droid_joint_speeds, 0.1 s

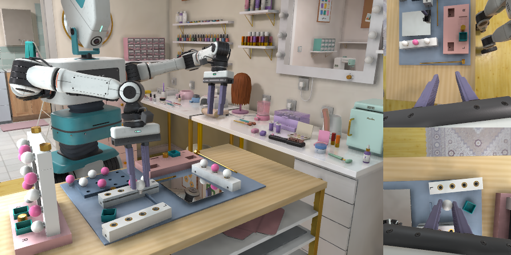R joints 105 26 -113 67 -79 77 -117, 616 -214 102, 14 -7 -99, -42 -91 0, 27. L joints 111 59 -96 88 109 -91 -66, 502 305 206, 9 -23 -97, -99 11 -11, 47. Torso joints 363. Base. Camera 1273 -780 503, -61 74 -27, 77 64 1

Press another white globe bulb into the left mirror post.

[-0.31, -0.53, 0.10, -1.18, 0.08, 0.06, -0.59, 1.00, 0.00, 0.00, 0.00, 0.01, 0.00, 0.00, 0.01, 0.63, 0.000, 0.000, 0.000, 0.00]
